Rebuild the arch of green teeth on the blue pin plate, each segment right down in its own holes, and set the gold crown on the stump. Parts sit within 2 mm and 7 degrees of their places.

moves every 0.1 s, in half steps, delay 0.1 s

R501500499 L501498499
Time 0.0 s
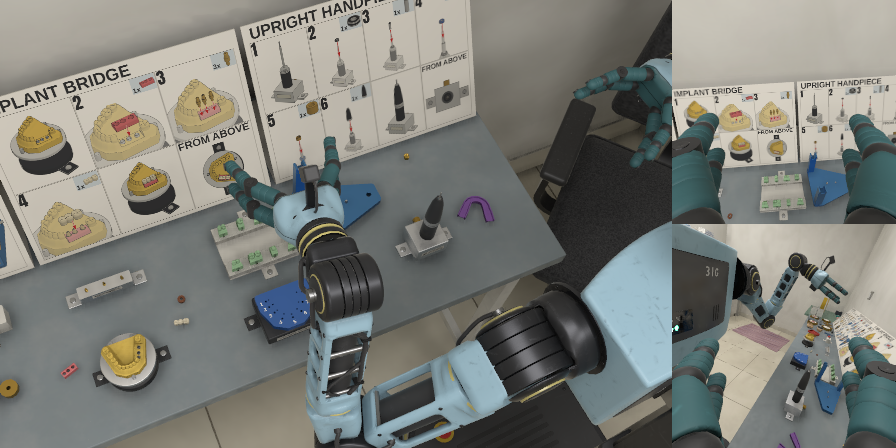C562 R622727414424507436437472572112t519434631i519566631m481566631r481434631e704775411 L501712380466532588594505535112t519566631i519434631m481434631r481566631e526766307

B500502500
B499508500
B497517499
B496526498
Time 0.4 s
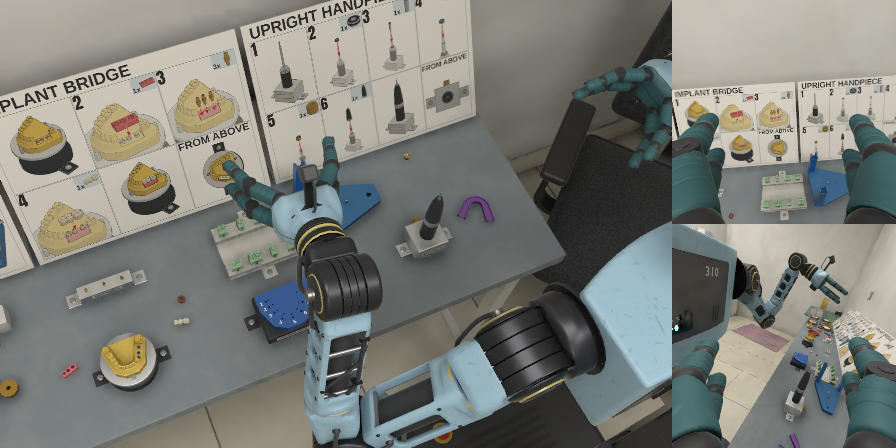C562 R621727414424507436437472572112t519434631i519566631m481566631r481434631e703775410 L500711379466532588594505534112t519566631i519434631m481434631r481566631e524766306

L495502491 B495535498
B494542498
B493549497
R500498497 B492555496
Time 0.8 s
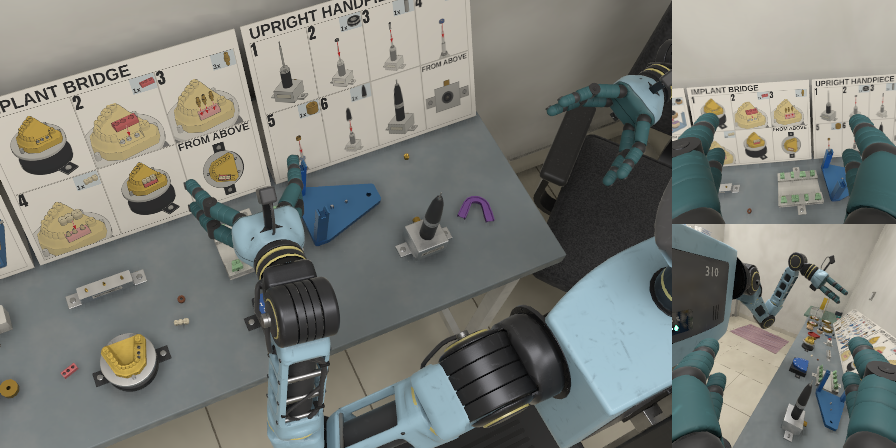C562 R609727405423507436437472572112t519434631i519566631m481566631r481434631e692775402 L487711371466532589594505534112t519566631i519434631m481434631r481566631e513766299

B492560496
B491564496
B490567496
B490569496
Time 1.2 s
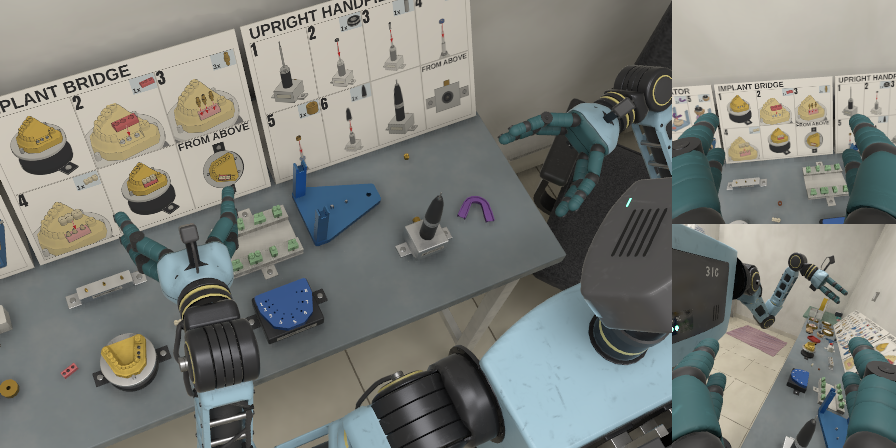C562 R589727391423507437438472573112t519434631i519566631m481566631r481434631e673775388 L466712358468532589594505533112t519566631i519434631m481434631r481566631e492766286

B490569496
B491569496
B491567496
B491564496
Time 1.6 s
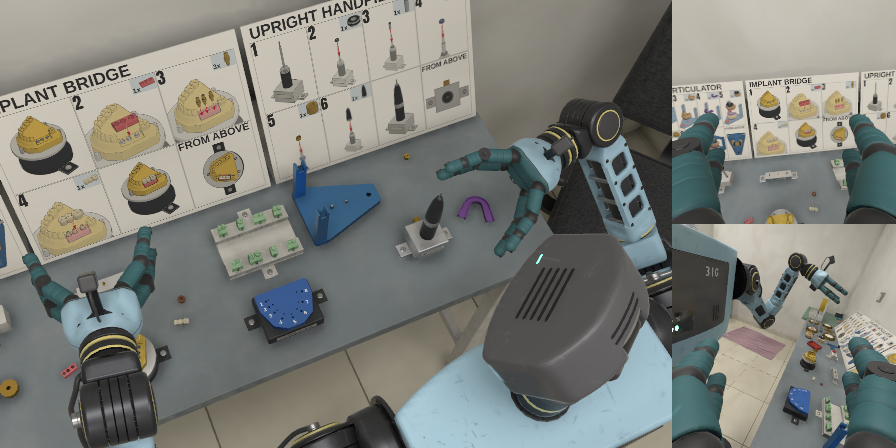C562 R565727375422507438439472574112t519434631i519566631m481566631r481434631e649775371 L442712344469532589595504532112t519566631i519434631m481434631r481566631e468766272

B491560497
B492555497
B493549497
B494542497
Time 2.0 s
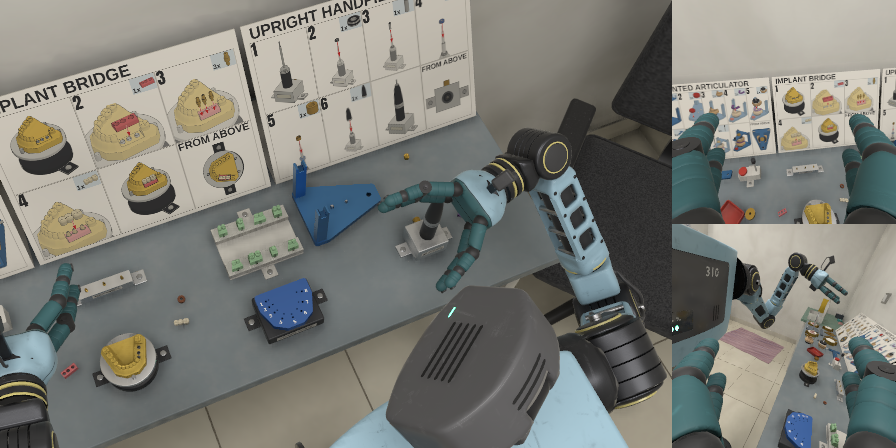C562 R545727361421507439439472574112t519434631i519566631m481566631r481434631e629775356 L422712332470532590595504531112t519566631i519434631m481434631r481566631e446766259

B495535498
B496526499
B497518499
B499509499
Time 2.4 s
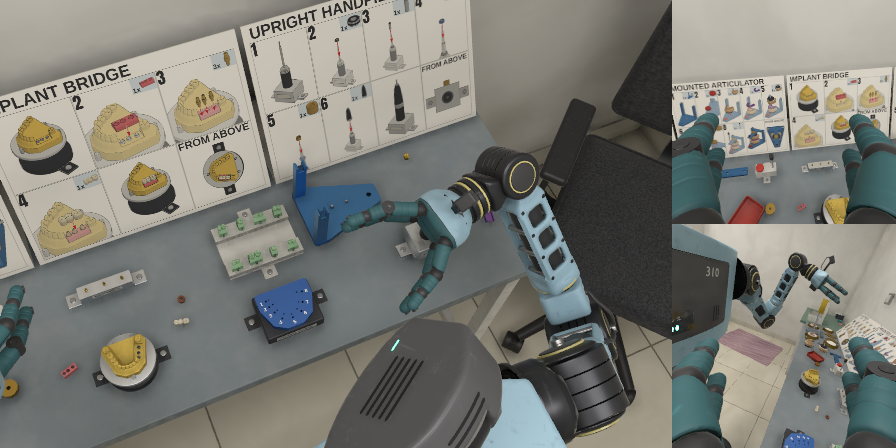C562 R533727354421507439440472575112t519434631i519566631m481566631r481434631e615775347 L410712325470532590595504530112t519566631i519434631m481434631r481566631e432766251

hold
hold
hold
hold
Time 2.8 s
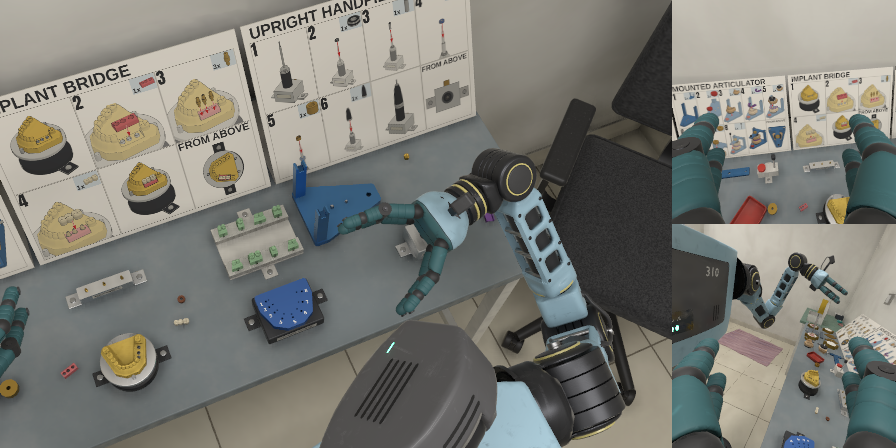C562 R533727354421507439440472575112t519434631i519566631m481566631r481434631e614775346 L410711325470532590595505530112t519566631i519434631m481434631r481566631e431766250

hold
hold
hold
R500502500500504497500t500502500i500498500m500498500r500502500 L504502504499504501500t500498500i500503500m500503500r500497500
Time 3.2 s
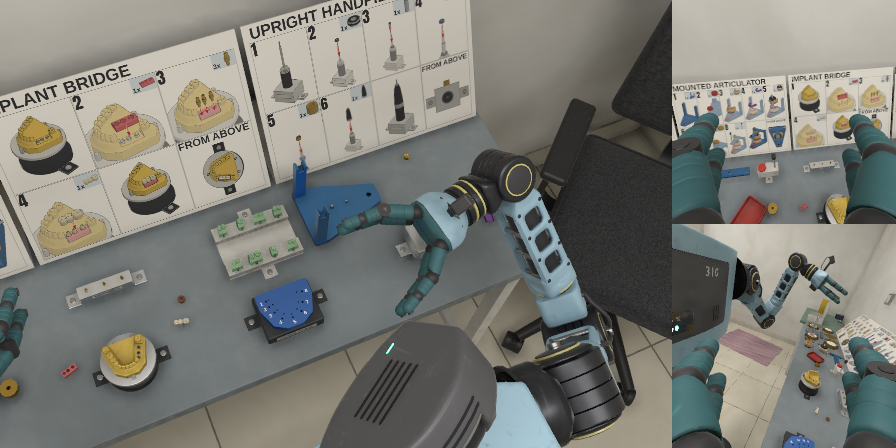C562 R533727354421507439440472575112t519434631i519566631m481566631r481434631e614775346 L410712325470532590595504530112t519566631i519434631m481434631r481566631e431766251

R497504500499510493500t500512500i500488500m500488500r500512500 L507506507496508501500t500488500i500512500m500512500r500488500
R492506500498518486500 L518518516490514501500t500488500i500512500m500512500r500488500
R486510502497526479500t500511500i500489500m500489500r500511500 L530530521486520502500t500489500i500511500m500511500r500489500
R481514503495534474500t500511499i500490499m500490499r500510499 L543540529483526502500t500489500i500511500m500511500r500489500
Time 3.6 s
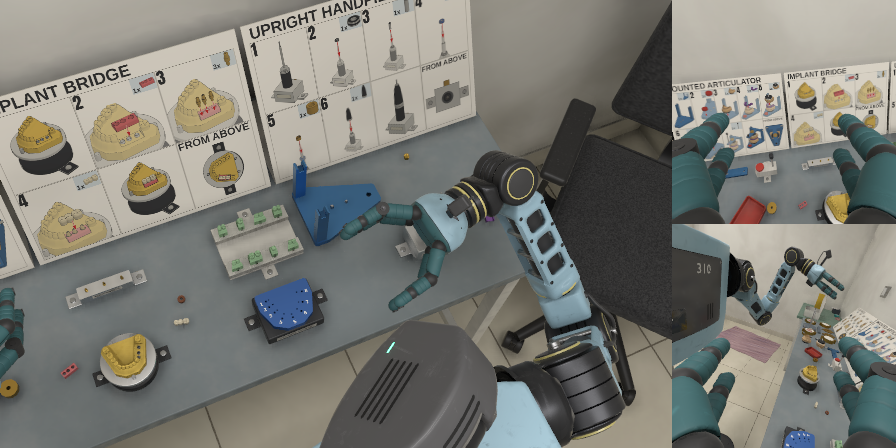C562 R532728354418510444443475578094t519445631i519555632m481555632r481445632e616775346 L411713327474534590596506526094t519555631i519445631m481445631r481555631e431766250

R480516505494538470500t500511500i500489500m500489500r500511500 L551546532480530502500t500489500i500511500m500511500r500489500
R479516506496540469500t500502500i500497500m500497500r500503500 L552548533479532503500t500489500i500511500m500511500r500489500
R477516510494542467500t500507500i500489500m500489500r500511500 L552550533479532503500t500489500i500511500m500511500r500489500
R472516520494542467500t500502500i500498500m500498500r500502500 L551550535479532503500t500489500i500511500m500511500r500489500
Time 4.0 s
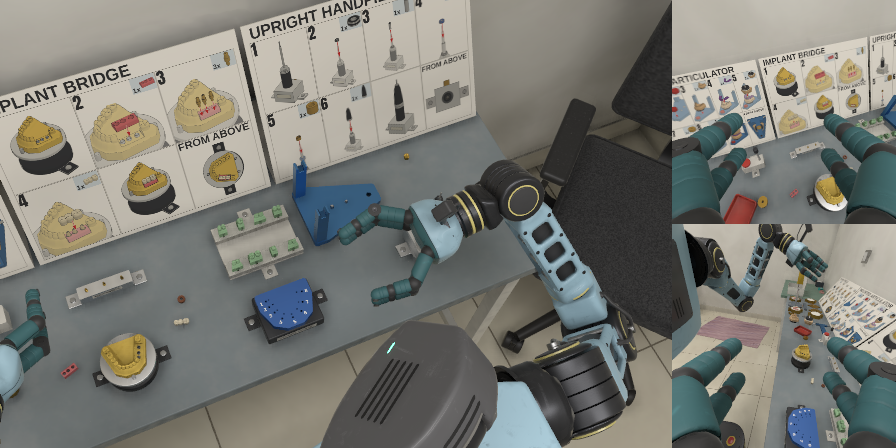C562 R528731356411525462458486590075t519455631i519546631m481546631r481454631e623770347 L419721332488545589599509508065t519540631i519458631m481458631r481542631e431765250

R469514531494542467500t500507500i500491500m500491500r500509500 L549550536479532503500t500489500i500511500m500511500r500489500
R466512540494542467500t500499500i500501500m500501500r500499500 L551550538479534503500t500488500i500512500m500512500r500488500
R464510541496542466500 L551550538479534503500t500488500i500512500m500512500r500488500
R463510537496542466500 L549550536477534502500t500494500i500512500m500512500r500488500
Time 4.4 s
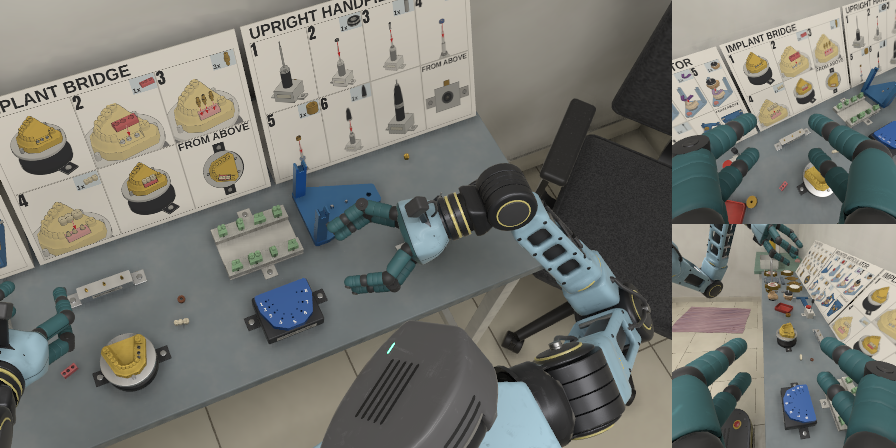C562 R523733360410538478474494596066t519459631i519541632m481541632r481459632e625765351 L426729338501553585599511492041t519527632i519470632m481470632r481530632e430764250

R462510530496544466500 L551548535477532502500t500495499i500506499m500506499r500494499
R461516522496544469500 L551548535479532503500
R460524518496544469500 L551548535480532502500t500493499i500507498m500507498r500493498
R455542517496544472500 L551550535480532502500t500501500i500501500m500501500r500499500
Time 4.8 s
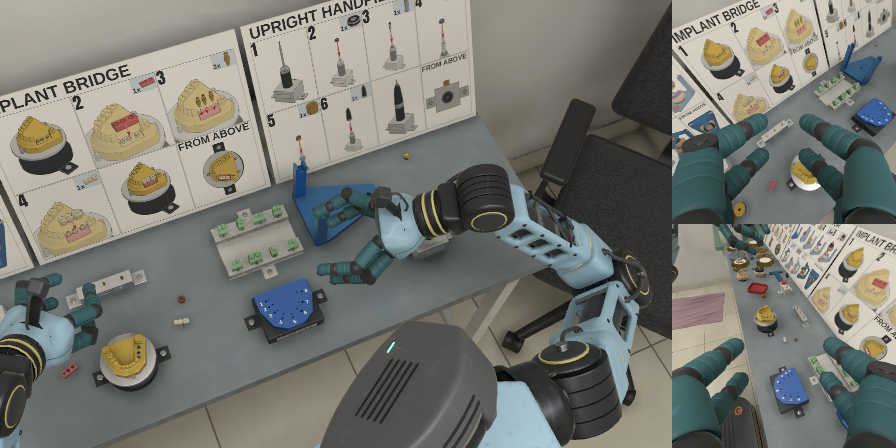C562 R517736365416553496496500600070t519457631i519543631m481543631r481457631e622756361 L434736343513563576596511474027t519521631i519478631m481478631r481522631e426759250

R453566516495546474500 L549550536480534502500t500496499i500508498m500508498r500492498
R450596513495550480500 L549550536479532503500t500502501i500499501m500499501r500501501
R451620509495552483500 L551550535479532503500
R460634498496552484500 L551548535479532503500
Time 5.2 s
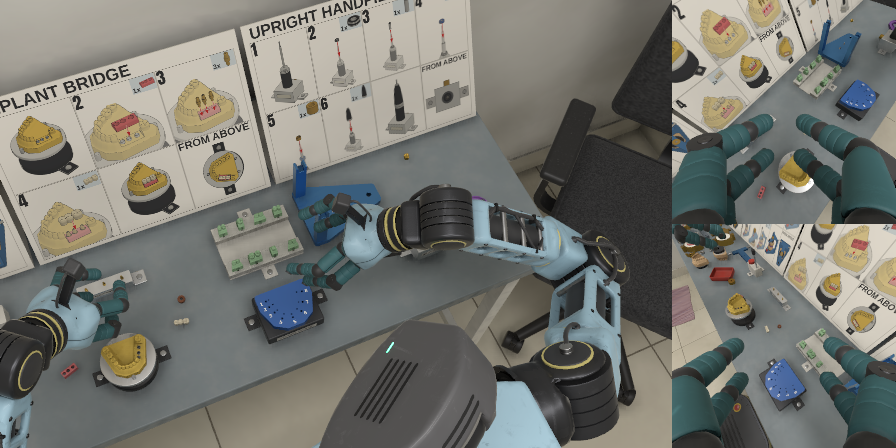C562 R509747369425564514520502598070t519457631i519543631m481543631r481457631e614754367 L442745349525572565590508457020t519519631i519482630m481482630r481518630e422754253

R474638489498552486500 L551548535479532503500t500501500
R490632480498550486500 L550546533480532502500
R500618476498546489500 L548544532483530502500
R502594482498538489500 L540536526486524502500
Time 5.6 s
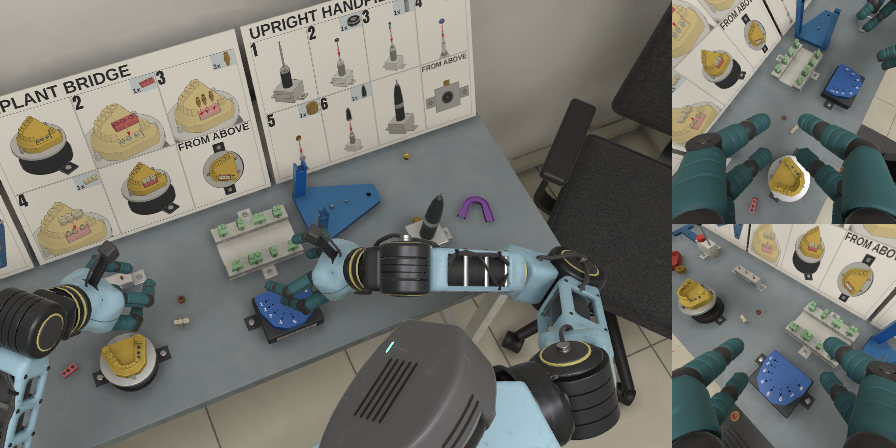C562 R505769368437571533548501588070t519457631i519543631m481543631r481457631e607765362 L450753355535579550580503440024t519520631i519480631m481480631r481520631e420751264

R500570489498528491500 L532526520489518502500
R499542496499518496500
hold
R500508497
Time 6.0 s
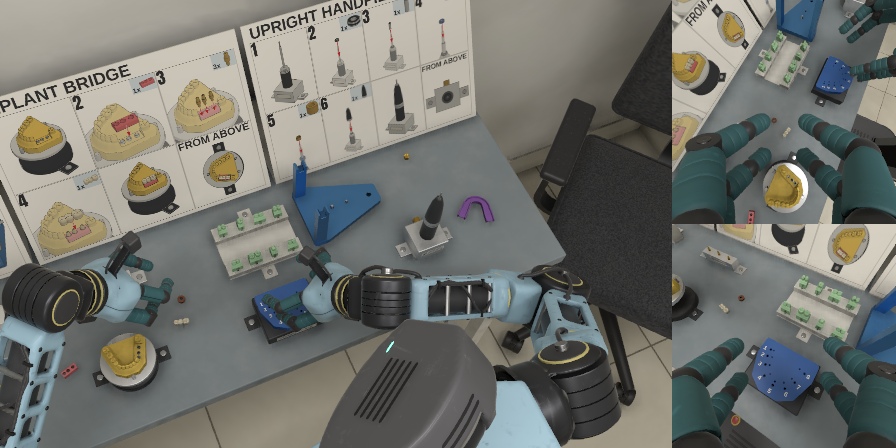C562 R505778367444573540558500581070t519457631i519543631m481543631r481457631e605769359 L454757357537582543576500434024t519520631i519480631m481480631r481520631e421752269

L503500500
hold
hold
hold
hold
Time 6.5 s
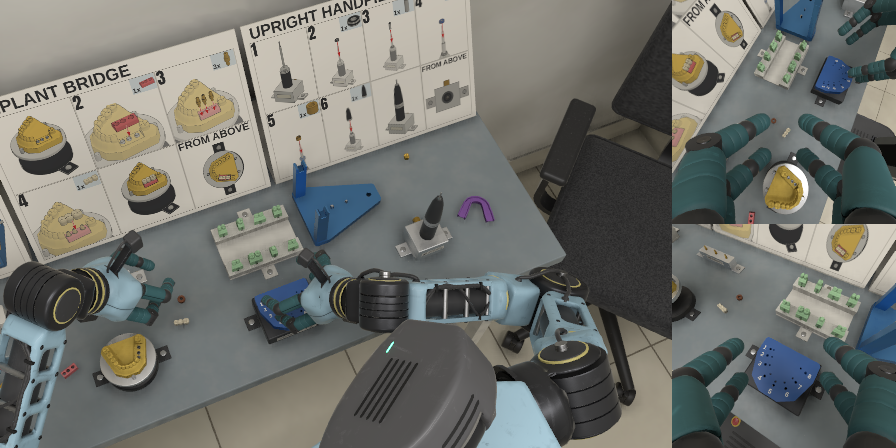C562 R505779367445573540559500581070t519457631i519543631m481543631r481457631e604769359 L454757357538582543575500434024t519520631i519480631m481480631r481520631e421752270

L503498497
R504498499
L503498497
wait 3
R497498511500492497500t500512500i500489500m500489500r500511500
R489500526500480494500
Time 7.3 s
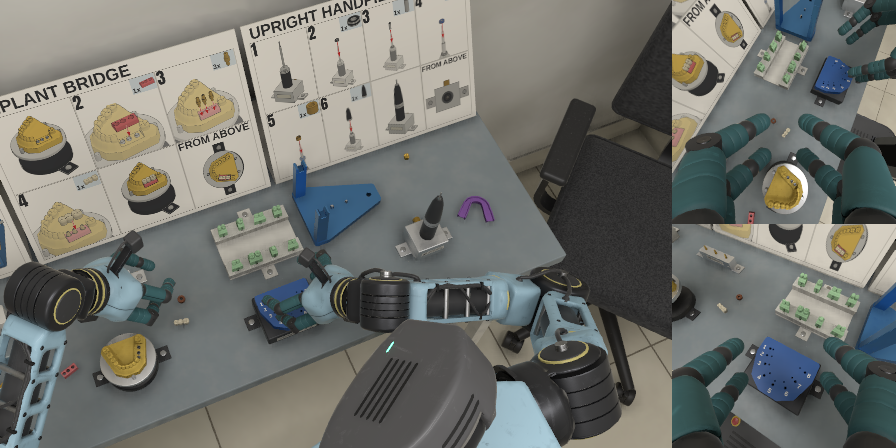C562 R505778367445573540559500581070t519457631i519543631m481543631r481457631e605769359 L454757357538582543575500434024t519520631i519480631m481480631r481520631e421752270

R481500544499468490500t500512500i500489500m500489500r500511500
R474500557499458487500t500512500i500488500m500488500r500512500
R472498567499454487500t500512500i500488500m500488500r500512500
R469498569498450489500t500506500i500492500m500492500r500508500
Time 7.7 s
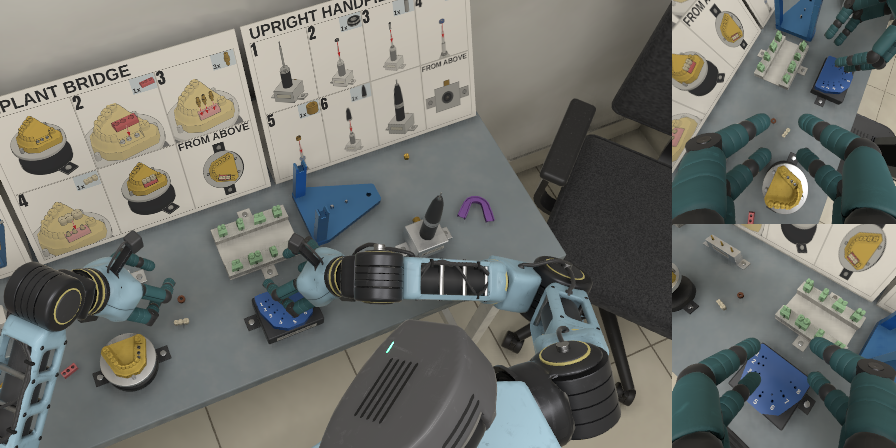C562 R502779373443576531545497589039t519474631i519529632m481529632r481471632e604766361 L454757357538582543575500434024t519520631i519480631m481480631r481520631e421752270

R469496572498450489500t500504499i500493499m500493499r500507499
R469496572498448489500t500504499i500495498m500495498r500505498
R469496572498450489500t500508498i500490497m500490497r500510497
R469496572499450487500t500501500i500497499m500497499r500503499
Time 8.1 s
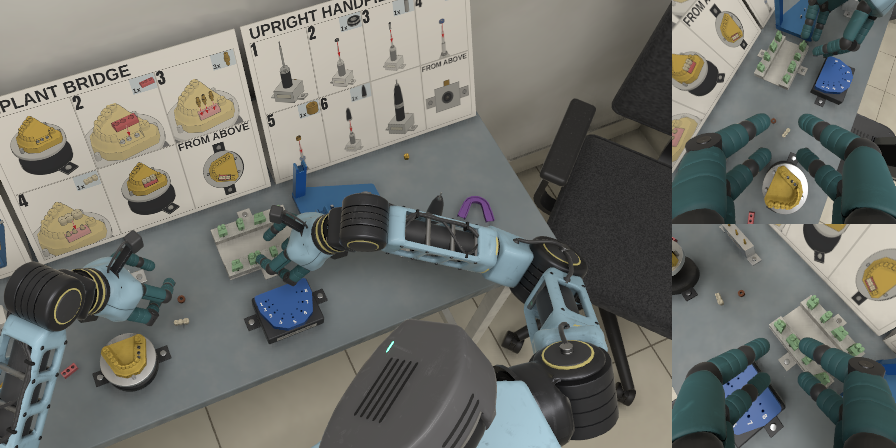C562 R497779384443581515520496598023t519481631i519520630m481520631r481480630e601761367 L454757357537582543575500434024t519520631i519480631m481480631r481520631e421752270

R469498569499450487500t500498501i500501501m500501501r500499501
R469498569499448487500t500496501
R470498571499448487500
R470498571499450487500
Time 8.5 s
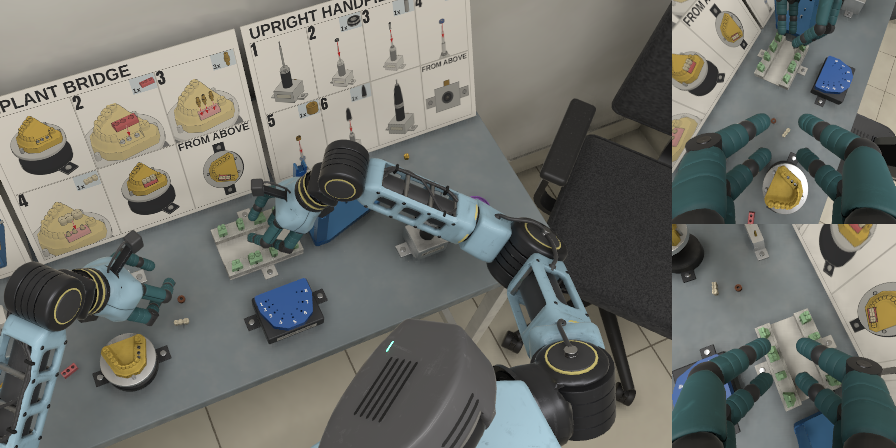C562 R492779395447585498493497600022t519480631i519519631m481519631r481481631e592755371 L454757357537582543575500434024t519520631i519480631m481480631r481520631e421752270

R470500568499450487500
R473508563500454489500
R481534547502464490500
R489562529503476494500
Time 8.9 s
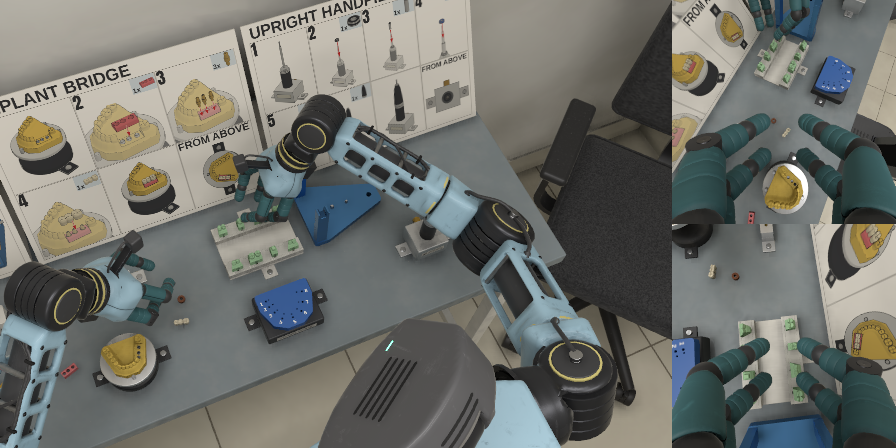C562 R487780405455588484467500594024t519480631i519520631m481519631r481480631e578747374 L454757357537582543575500434024t519520631i519480631m481480631r481520631e421752270

R497576514 L503498497
R501576507
R503560503
R503544500
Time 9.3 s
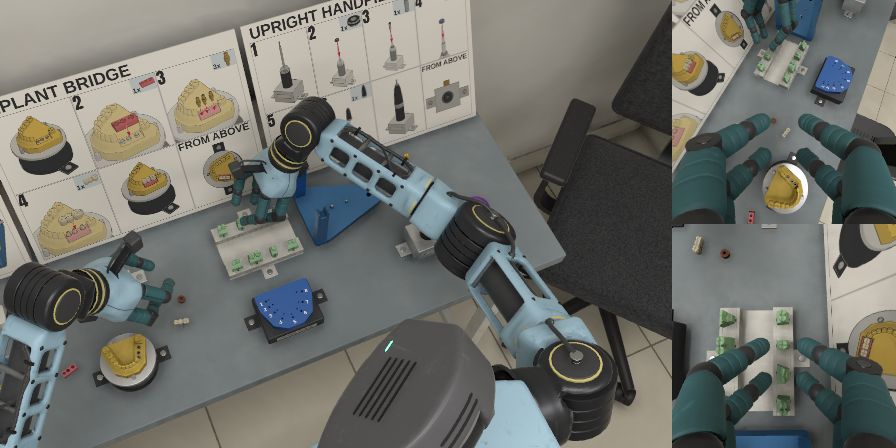C562 R486791408458589481459500591024t519480631i519520631m481520631r481480631e571746372 L454757357538582543575500434024t519520631i519480631m481480631r481520631e421752270

R503526497
hold
hold
hold
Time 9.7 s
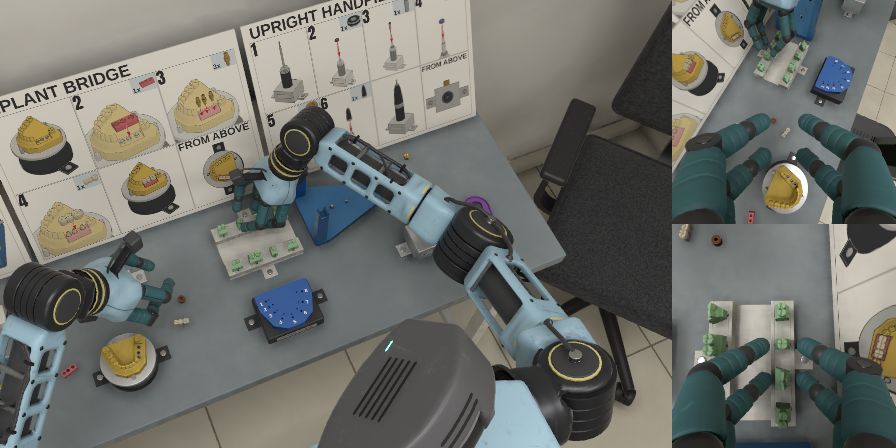C562 R486795408458589482460500591024t519480631i519520631m481520631r481480631e570748371 L454757357538582543575500434024t519520631i519480631m481480631r481520631e421752270

hold
R500500497
hold
hold
R500498497
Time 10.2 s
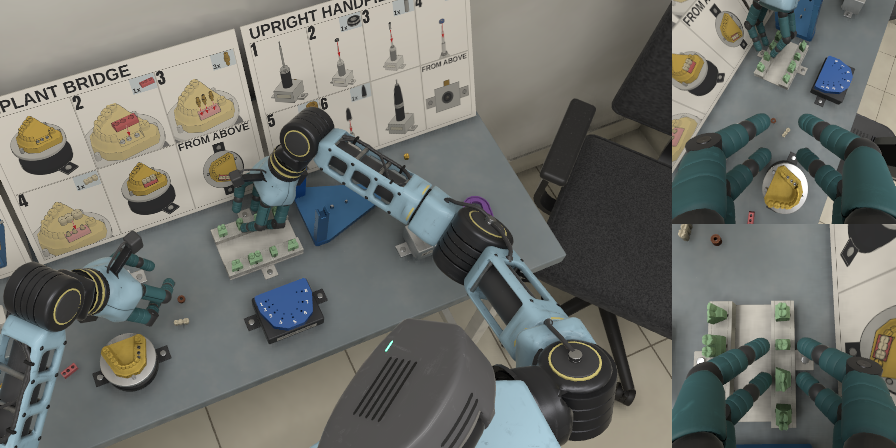C562 R486796408458589482460500591024t519480631i519520631m481520631r481480631e570749371 L454757357538582543575500434024t519520631i519480631m481480631r481520631e421752270

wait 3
Rm500497501r500503501
hold
Rm500497501r500503501
Rm500497501r500503501
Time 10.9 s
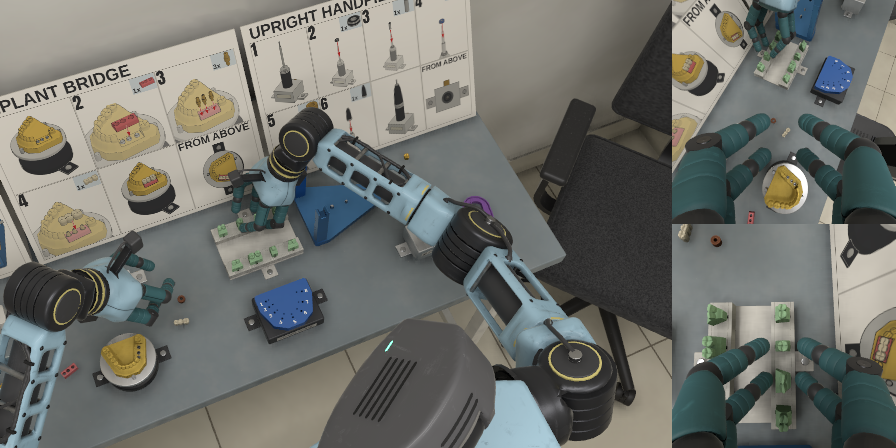C562 R486795407458589482460500591024t519480631i519520631m481518632r481482632e570749371 L454757357538582543575500434024t519520631i519480631m481480631r481520631e421752270

Rm500496500r500504500
Rm500495500r500505500
Rm500495499r500505499
Rm500494499r500506499
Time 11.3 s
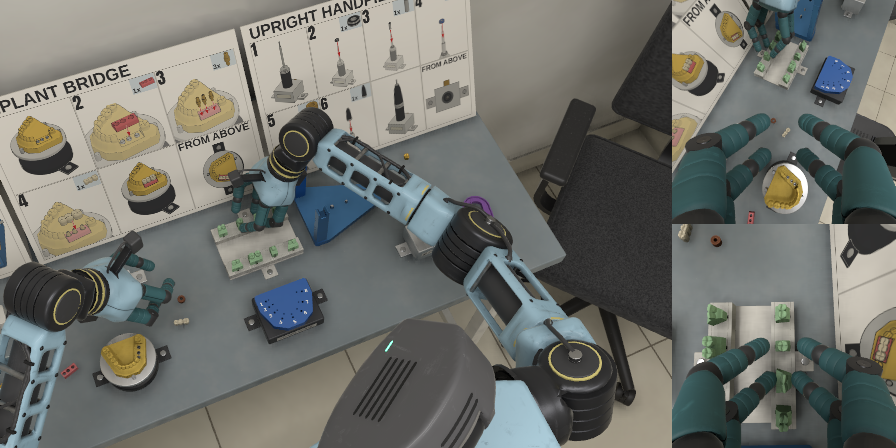C562 R486795407458589482460500591024t519480631i519520631m481514633r481486633e570749371 L454757357538582543575500434024t519520631i519480631m481480631r481520631e421752270

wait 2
R503490497
R503480497
R503456497e502478511
R504436496
R511430476
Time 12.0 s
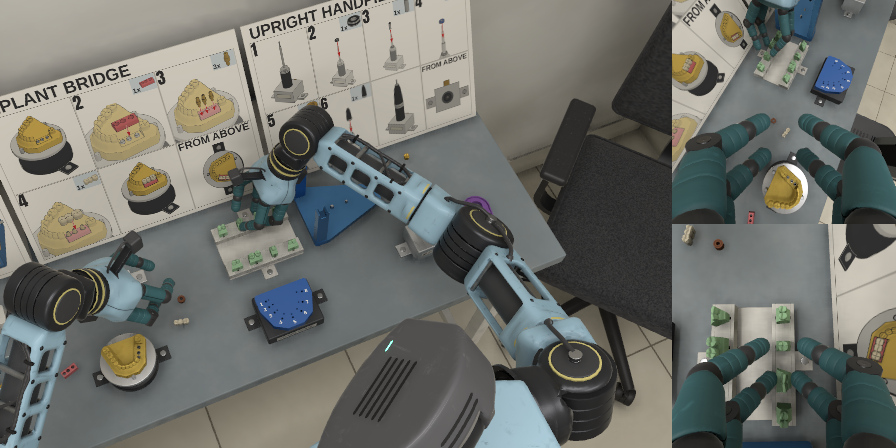C562 R486793407458589482460500591024t519480631i519520631m481514633r481486633e571748372 L454757357538582543575500434024t519520631i519480631m481480631r481520631e421752270

R518436451
R529454419499498499500
R538470394
R545482377
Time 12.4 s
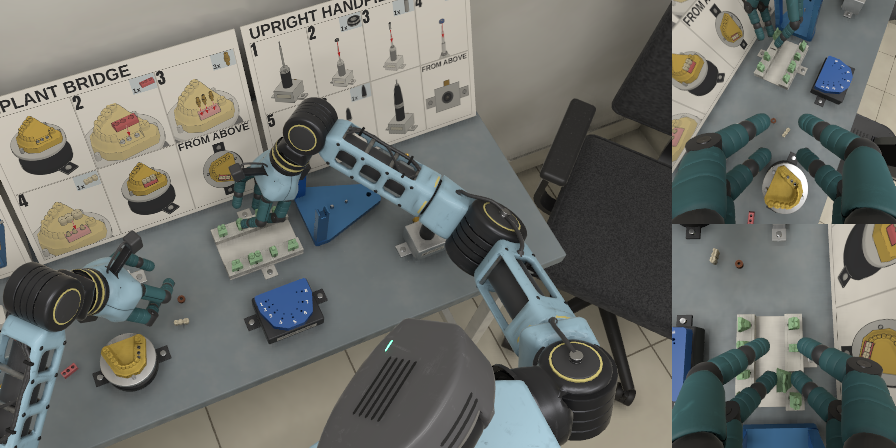C562 R487783402458589483460499592024t519480631i519520631m481514633r481486633e576747374 L454757357538582543575500434024t519520631i519480631m481480631r481520631e421752270

R548488369497500500500
R548490366
R548492366
R548494369e556522487
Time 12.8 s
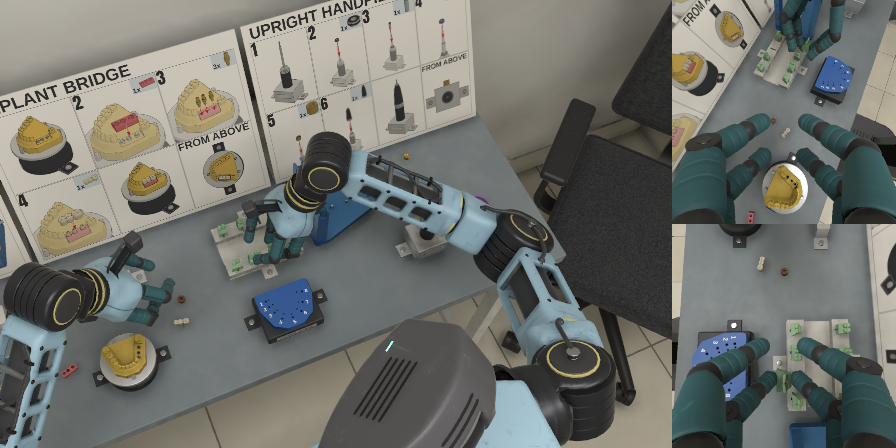C562 R494781384458589483460499592024t519480631i519520631m481514633r481486633e588753372 L454757357538582543575500434024t519520631i519480631m481480631r481520631e421752270

R545498377
R537512404
R524526434
R514536465
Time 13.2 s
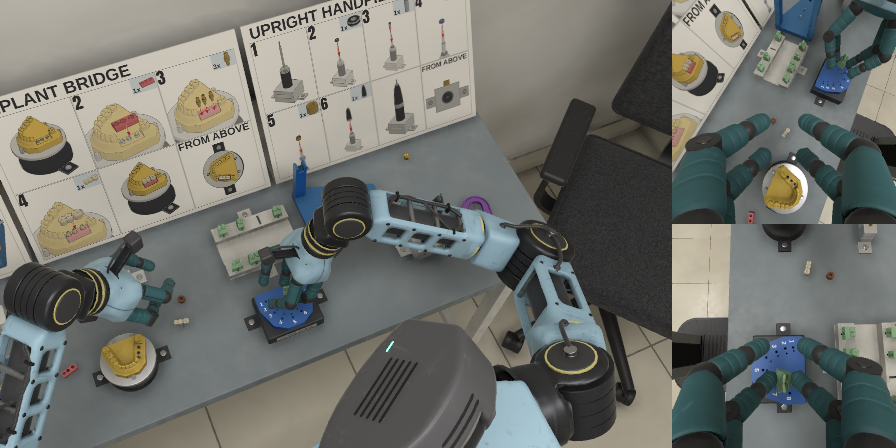C562 R500781365458589483460499592024t519480631i519520631m481514633r481486633e596756370 L454757357538582543575500434024t519520631i519480631m481480631r481520631e421752270

R506536483
R505526493
R503514497
hold
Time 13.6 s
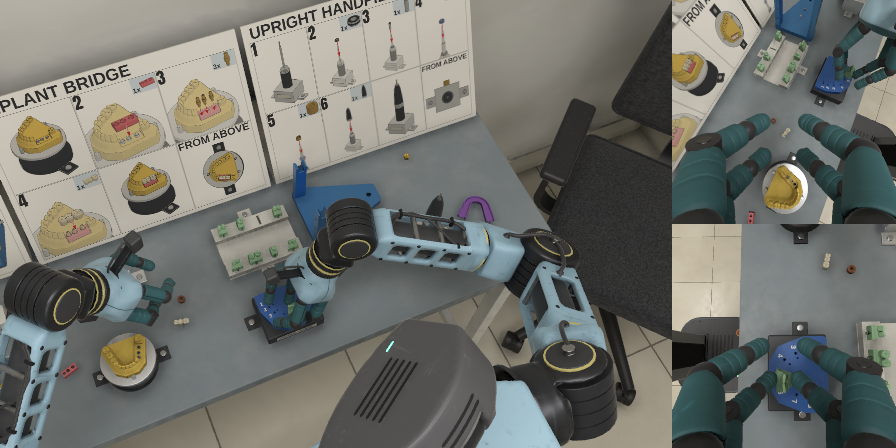C562 R502786361459589482460500592024t519480631i519520631m481514633r481486633e598758369 L454757357538582543575500434024t519520631i519480631m481480631r481520631e421752270

hold
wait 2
R500500497
R500502497
R500504497
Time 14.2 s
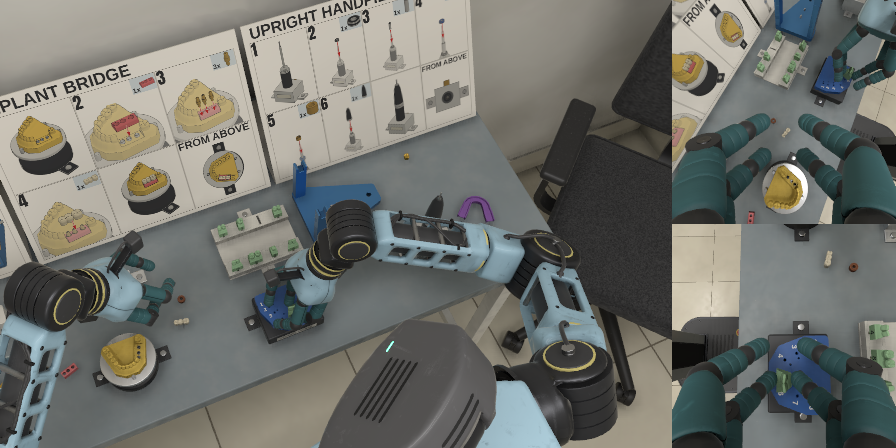C562 R502787361459589482460500592024t519480631i519520631m481514633r481486633e598759368 L454757357538582543575500434024t519520631i519480631m481480631r481520631e421752270

R500508497
R501510499
R501510499
R501512499
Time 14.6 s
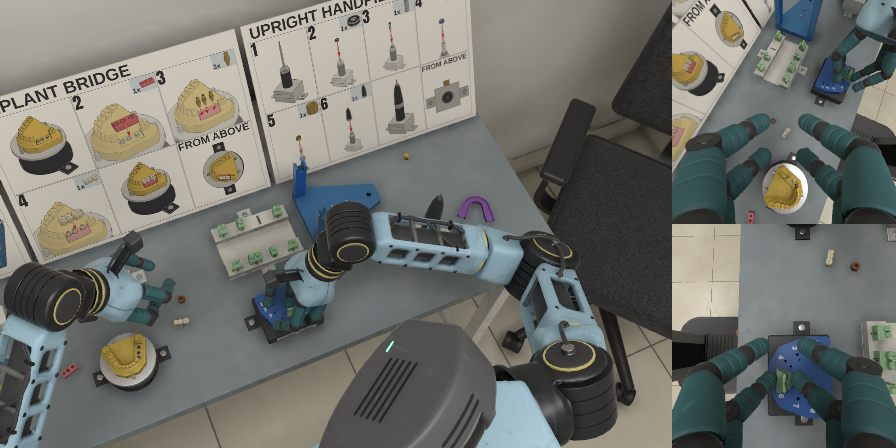C562 R502788361459589482460500591024t519480631i519520631m481514633r481486633e598759368 L454757357538582543575500434024t519520631i519480631m481480631r481520631e421752270

R501512499
R501512499
R501510499
hold
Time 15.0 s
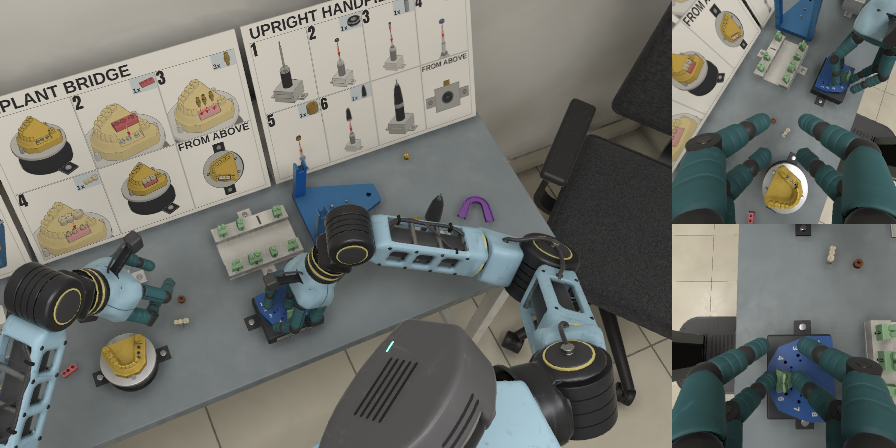C562 R502790361459589482460500591024t519480631i519520631m481514633r481486633e598760368 L454757357538582543575500434024t519520631i519480631m481480631r481520631e421752270

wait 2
Rm500496499r500504499
Rm500499500r500501500
Rt500499500i500501500m500501500r500499500
Rt500497500i500503500m500503500r500497500
R501498499t500499500i500501500
